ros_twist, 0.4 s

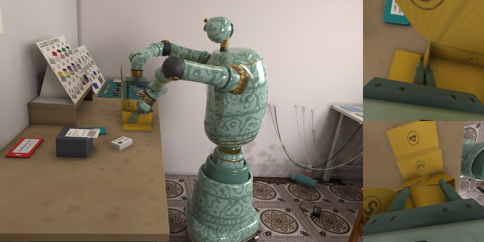R 537 -97 81, -1 1 -100, -100 -6 1, 78. L 550 120 25, 59 4 -81, 6 -100 0, 3. Base. Camera 470 1508 528, -11 -94 -33, -99 9 9

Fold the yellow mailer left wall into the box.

right_twist: {linear: {x: 0.000, y: 0.000, z: 0.000}, angular: {x: 0.00, y: 0.00, z: 0.00}}
right_gripper: {position: 0.078}
left_twist: {linear: {x: 0.000, y: 0.000, z: -0.012}, angular: {x: 0.00, y: 0.00, z: 0.00}}
left_gripper: {position: 0.005}
cmd_vel: {linear: {x: 0.000, y: 0.000}, angular: {z: 0.002}}
